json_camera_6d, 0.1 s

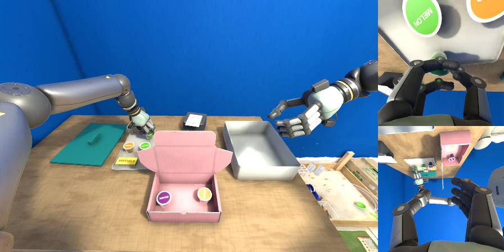R 260 -15 445, -82 46 34, 0 60 -80, 42, tips 0 -31 145, 23 29 147, 0 29 147, -23 29 147. L -216 32 802, 21 65 74, -92 -12 37, 41, tips 0 24 145, 23 18 116, 0 -35 147, -23 19 115. Base. Camera 555, 0 -81 -59
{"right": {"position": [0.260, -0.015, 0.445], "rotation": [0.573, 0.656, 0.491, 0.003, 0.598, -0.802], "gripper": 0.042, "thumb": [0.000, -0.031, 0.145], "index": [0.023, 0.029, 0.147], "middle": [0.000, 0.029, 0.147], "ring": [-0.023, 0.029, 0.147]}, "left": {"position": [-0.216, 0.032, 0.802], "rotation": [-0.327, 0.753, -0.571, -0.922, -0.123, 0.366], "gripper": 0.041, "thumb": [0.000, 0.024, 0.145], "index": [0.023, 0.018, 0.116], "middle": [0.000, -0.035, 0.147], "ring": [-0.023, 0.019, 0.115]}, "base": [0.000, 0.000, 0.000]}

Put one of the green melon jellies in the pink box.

{"right": {"position": [0.261, -0.015, 0.444], "rotation": [0.573, 0.655, 0.492, 0.003, 0.598, -0.801], "gripper": 0.042, "thumb": [0.000, -0.031, 0.145], "index": [0.023, 0.029, 0.146], "middle": [0.000, 0.029, 0.146], "ring": [-0.023, 0.029, 0.146]}, "left": {"position": [-0.220, 0.016, 0.761], "rotation": [-0.311, 0.756, -0.576, -0.929, -0.114, 0.353], "gripper": 0.027, "thumb": [0.000, 0.021, 0.144], "index": [0.023, 0.019, 0.116], "middle": [0.000, -0.032, 0.147], "ring": [-0.023, 0.019, 0.116]}, "base": [0.000, 0.000, 0.000]}
